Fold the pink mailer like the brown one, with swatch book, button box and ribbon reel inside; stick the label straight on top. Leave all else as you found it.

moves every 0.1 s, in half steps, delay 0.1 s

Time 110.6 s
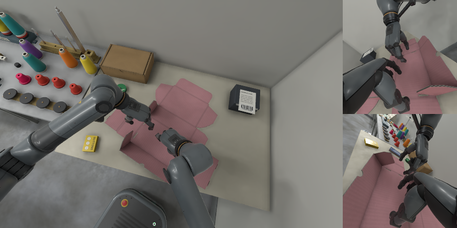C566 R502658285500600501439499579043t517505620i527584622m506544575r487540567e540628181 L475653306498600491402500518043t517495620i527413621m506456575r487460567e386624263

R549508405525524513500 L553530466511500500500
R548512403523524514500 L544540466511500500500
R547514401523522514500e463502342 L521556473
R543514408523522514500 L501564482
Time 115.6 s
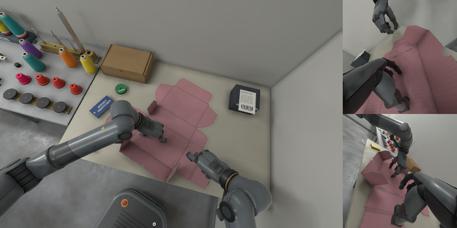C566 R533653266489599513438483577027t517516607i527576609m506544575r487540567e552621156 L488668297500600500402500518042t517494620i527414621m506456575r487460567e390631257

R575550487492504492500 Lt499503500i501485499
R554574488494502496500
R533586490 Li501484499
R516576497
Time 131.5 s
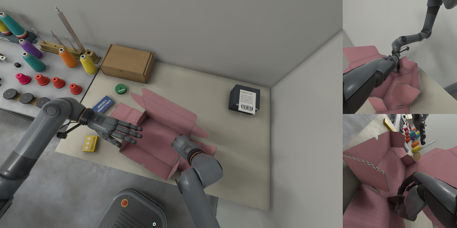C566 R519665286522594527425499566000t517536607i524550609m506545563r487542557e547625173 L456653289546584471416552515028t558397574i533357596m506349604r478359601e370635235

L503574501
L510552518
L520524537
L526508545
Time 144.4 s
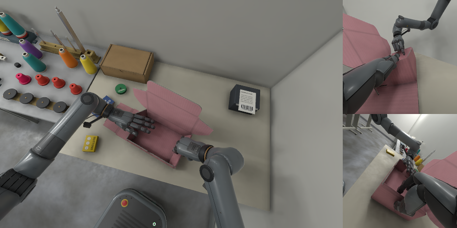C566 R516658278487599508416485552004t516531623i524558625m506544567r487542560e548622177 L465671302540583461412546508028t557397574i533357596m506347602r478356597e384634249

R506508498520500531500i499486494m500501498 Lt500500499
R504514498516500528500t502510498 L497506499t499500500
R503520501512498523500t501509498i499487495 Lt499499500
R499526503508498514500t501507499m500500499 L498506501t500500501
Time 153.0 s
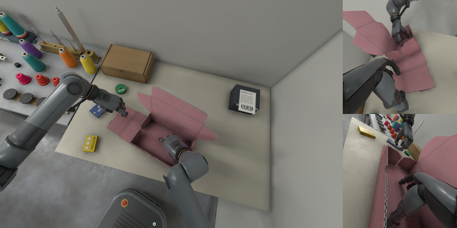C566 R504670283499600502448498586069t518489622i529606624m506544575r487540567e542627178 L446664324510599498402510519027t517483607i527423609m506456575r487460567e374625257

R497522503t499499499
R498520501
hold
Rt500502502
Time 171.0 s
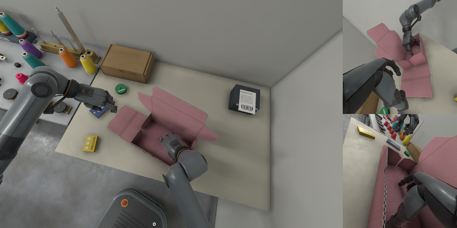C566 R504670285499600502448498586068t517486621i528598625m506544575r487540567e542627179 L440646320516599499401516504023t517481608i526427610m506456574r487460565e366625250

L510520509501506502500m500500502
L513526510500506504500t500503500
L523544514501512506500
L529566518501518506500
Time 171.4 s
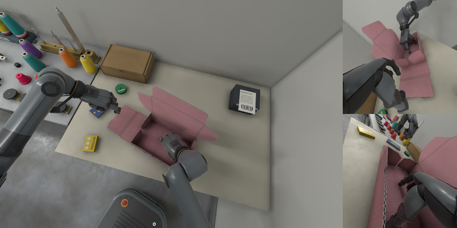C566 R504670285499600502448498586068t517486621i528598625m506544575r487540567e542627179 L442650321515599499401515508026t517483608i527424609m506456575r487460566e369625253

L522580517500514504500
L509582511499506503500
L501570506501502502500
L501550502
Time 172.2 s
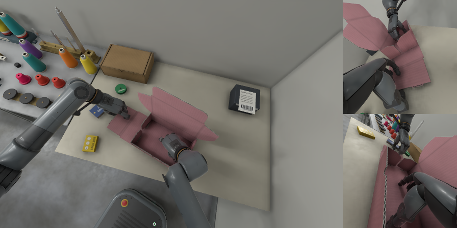C566 R504670285499600502448498586068t517486621i528598625m506544575r487540567e541627179 L447672324510599499402510518027t517484607i527424609m506456575r487460566e376627256

hold
hold
hold
hold
Lt500501501
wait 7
Lt500502501
hold
hold
hold
hold
Lt499501501
hold
hold
L508508499
L515510496
L517510493t500501501
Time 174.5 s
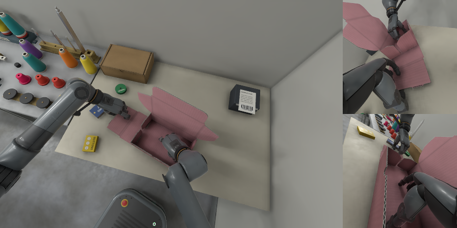C566 R504670285499600502448498586068t517486621i528598625m506544575r487540567e541627179 L447672324510600499402510518028t517484608i527424609m506456575r487460566e376627256

L515508494
L513508494
L513506494t502500501
L511502495t502499501
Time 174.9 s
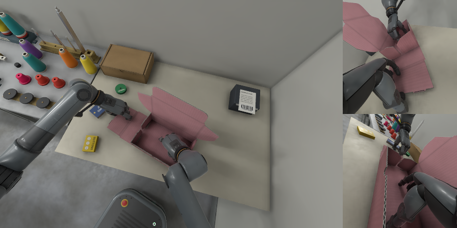C566 R504670285499600502448498586068t517486621i528598625m506544575r487540567e542627179 L449672323510600499402510518029t516486608i527424609m506456575r487460566e377627255

L509496496t502498500
L511488495498500501500t503497499
L513480494499500503500t503496499
L517472493500500504500t503495498
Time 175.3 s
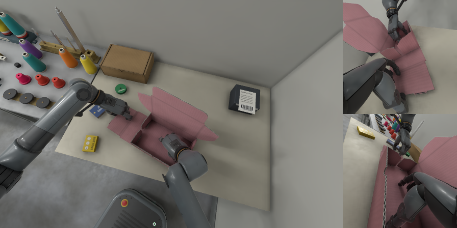C566 R504670285499600503448497586068t517486621i528598626m506544575r487540567e542627179 L449670322509600499402509518031t516487610i527424609m506456575r487460566e377627256

L520472491501500506500t503495498
L518482492t504494497
hold
L511502495t504494497
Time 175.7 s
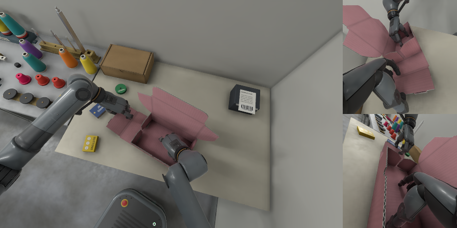C566 R504670285499600503448497586068t517486621i528597626m506544575r487540567e542627179 L451665322505600500402505518030t516487609i527424609m506456575r487460566e376626257

Lt503494497
hold
hold
Ri499495501
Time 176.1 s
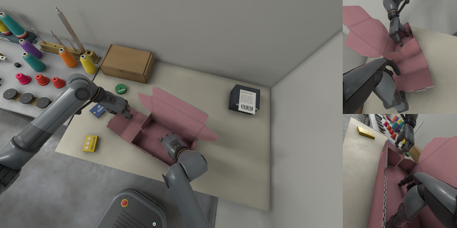C566 R504670285499600503448497586067t517487621i528596626m506544575r487540567e542627178 L451665322505600500402505518026t517483607i527424609m506456575r487460566e376626257

Lt502498499
Ri500498501
Ri500498500 Lt502499500
Ri500499500
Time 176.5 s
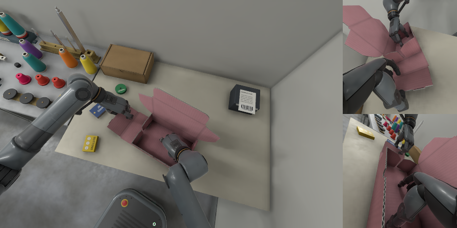C566 R504670285499600503448497586065t517487621i528594627m506544575r487540567e542628178 L451665322505600500402505519026t518482607i527424609m506456575r487460566e376626257

Ri500501499
Ri500502500 Lt502499500
Ri500502500 L507504497
Ri500502499
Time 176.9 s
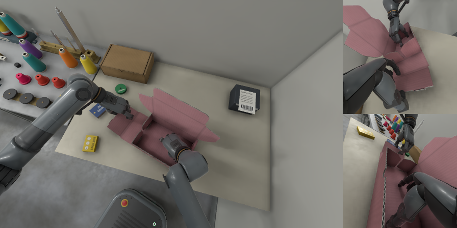C566 R504670285499600503448497586065t517488621i528595627m506544575r487540567e542627178 L451665321505600500402505519027t518483607i527424609m506456575r487460566e376626257

Ri500503499
Ri500504499 Lt501499500
Ri500504499
hold
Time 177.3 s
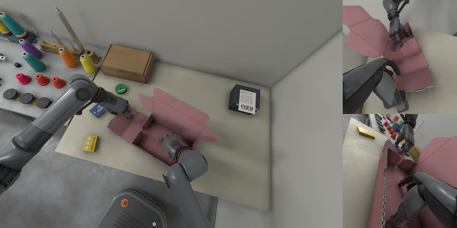C566 R504670285499600502448498586066t517488621i528597626m506544575r487540567e542627178 L451665321505600500402505519027t517484608i527424609m506456575r487460566e376626257

Rt502504501
hold
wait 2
L517490493499500503500t502499500
Ri500501500 L520478491
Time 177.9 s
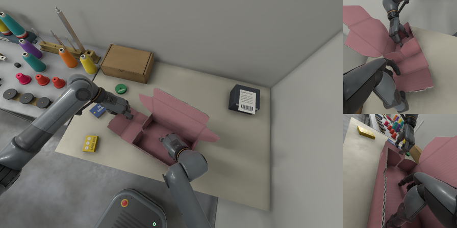C566 R504670285499600502448498585066t517488622i528598625m506544575r487540567e542627179 L451665321505600500402505518027t517484608i527424609m506456575r487460566e376626257

L500486504503498492500
L473508518508498483500e485512474
L467534519510498478500
L479548511508498477500t500499499
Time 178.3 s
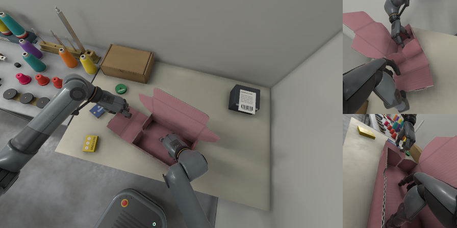C566 R504670284499600502448498585066t517489622i528598626m506544575r487540567e542627179 L449663323512599504402511518027t519483608i527424609m506456575r487460566e375626255

L500542500503498481500t499500500
R499524498 L517526493500498489500t498501500
L522506491498500494500
L524486490496502495500
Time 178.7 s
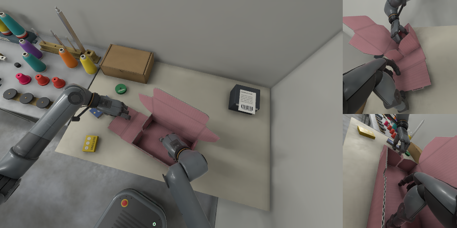C566 R504670284499600502448498585066t517488622i528598626m506544575r487540567e542627179 L450670322524597506404522517028t517485608i527424609m506456575r487460566e375630249

L526464489495502493500
R499524498i500501500 L529448487496500491500t502497499
Rt502504501 L539438484497500488500t503495498
Ri500501499 L543434479496500486500
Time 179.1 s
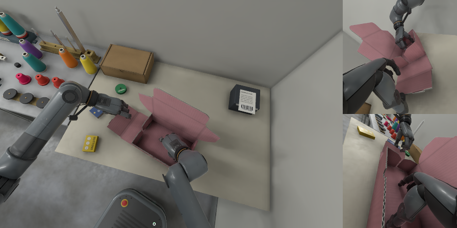C566 R504670285499600502448498585066t517488622i528597626m506544575r487540567e542627179 L453661320529596505405527517030t516487608i527424609m506456575r487460566e374630249

R501524497i500502499 L554434475495502487500t502496498
R501524497 L557436471495500489500
L562444467499500492500
R501524497t502503500i500500501 L567454465499500494500t501500500
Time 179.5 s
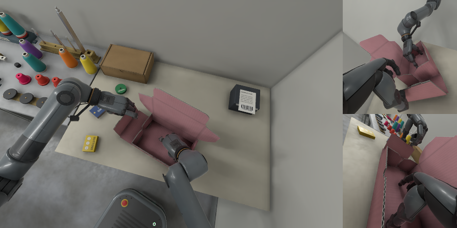C566 R504670284499600502448498585066t517488622i528598625m506544575r487540567e542627179 L464646314537593502408536517026t518482607i527424609m506456575r487460566e376631250

Ri500499500 L575466461
R499524498 L573478462t500501501
Rt503504501 L561490469
L541496480
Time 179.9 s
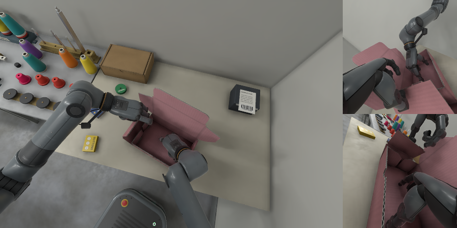C566 R504670285499600502448498585067t517488621i528599625m506544575r487540567e542627179 L479639305538592502409537517026t518483607i527424609m506456575r487460566e381632251

Ri500498501 L503490501497500503500
Ri500497501 L469480524497502508500t499501500
Ri500496501 L448474546497506512500e493474535
L441474556498506516500t499501500
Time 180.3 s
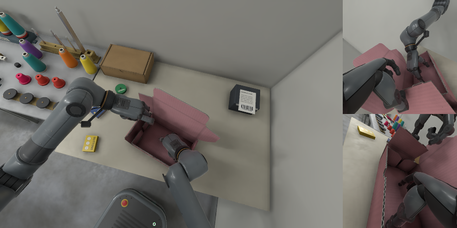C566 R504670285499600502448498585067t517488621i528598625m506544575r487540567e542627179 L478636306534594501408534518027t518484608i527424609m506456575r487460566e382631253

Ri499496501 L433484542497498514500
Rt502505501i499495501 L423498524497488508500
L417506514496482506500
L418508511496482506500
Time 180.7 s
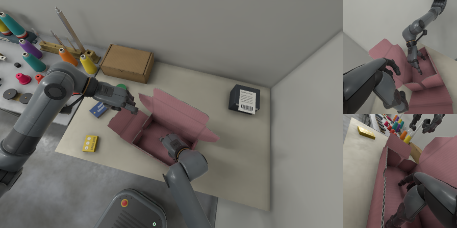C566 R504670285499600502448498585067t517488621i528598625m506544575r487540567e542627179 L462633314527596500404526513028t517484608i527424609m506456575r487460566e377626257

L420508512498482505500
R500524496i499494501 L421508514498482505500
L419508515496482506500
L426508514495482504500
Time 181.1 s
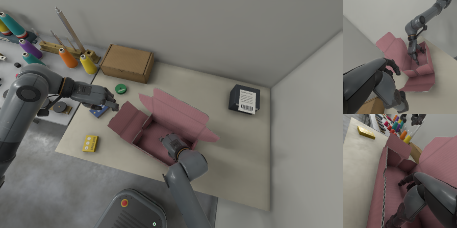C566 R504670285499600502448498585067t517488621i528598625m506544575r487540567e542627179 L443634316523597502403523499028t517484608i527424609m506456575r487460566e367626249

Ri499493501 L456504508497488503500
L486502504
hold
R501524497i499492502
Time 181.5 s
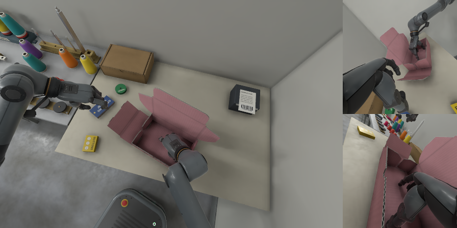C566 R504670285499600502448498585067t517488621i528598625m506544575r487540567e542627179 L435635317521598502403521492028t517484608i527424609m506456575r487460566e362625245

L502502504
hold
hold
hold
Ri499493501
Ri499494501
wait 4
Ri499495501
hold
hold
Rt502504501
hold
Rt502505501
hold
Rt502505501i499496501
hold
Li500499501
Ri499497500 Lt500503506i500495508
Lt500511513i501484515
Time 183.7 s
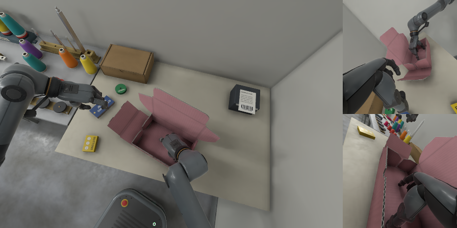C566 R504670285499600502448498585066t517488621i528597626m506544575r487540567e542627179 L435635317521598502403521492028t517484608i527423610m506456575r487460566e362625245

Ri500498500 Lt500522514i502476513
Ri500497501 Lt500525508
hold
Li500495499
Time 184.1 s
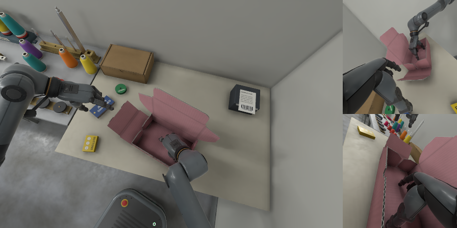C566 R504670285499600502448498585066t517488621i528598626m506544575r487540567e542627179 L435635317521598502403521492065t517508623i529398624m506456575r487460566e362625245

Ri499496501
hold
Ri500497500
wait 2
L493528509t500499500i499505501
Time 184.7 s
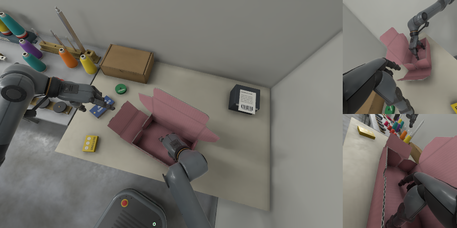C566 R504670285499600502448498585067t517488621i528598625m506544575r487540567e542627179 L435635317521598502403521492071t517513622i529394623m506456575r487460566e362625245

L483556516t500496501i499510501
Ri499496501 L479566518i499509501
Ri499495501 L480562515t500492501i499507500
Ri499494501 L491556510t500491501i499506500
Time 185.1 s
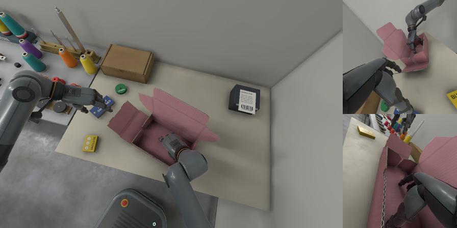C566 R504670285499600502448498585067t517488621i528598625m506544575r487540567e542627179 L432645320521598502403521492062t517509623i528404625m506456575r487460566e362626243

L502550506i499506500
Ri499493502 L508544503t500495500i499506500
L513534499500502500500t500495500i499506500e513512494
Ri499492502 L548500484500512500500t500495500i499506500
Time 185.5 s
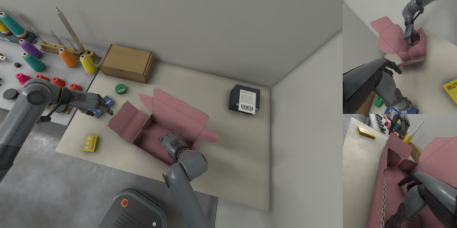C566 R504670285499600502448498585066t517488621i528598626m506544575r487540567e542627179 L432655320521598502403521492050t517500624i527412625m506456575r487460566e363628241

L581462472500520500500t500495500i500506500
L584444473500524500500t500495500i500506500
Ri499494501 L575446477500526500500t500495500i500505500
L573462473497526493500t500496500i500505500
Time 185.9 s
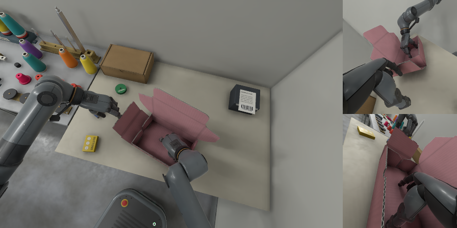C566 R504670285499600502448498585066t517488621i528597626m506544575r487540567e542627179 L447647314521598499403521507040t517494624i527420625m506456575r487460566e368629246

Ri499495501 L579476466496526485500t500497500i500505500
L582482463495526483500t500497500i500505500
Ri500496501 L576488465495526483500t500496500i500504500
L564508472494524481500t500496500i500504500
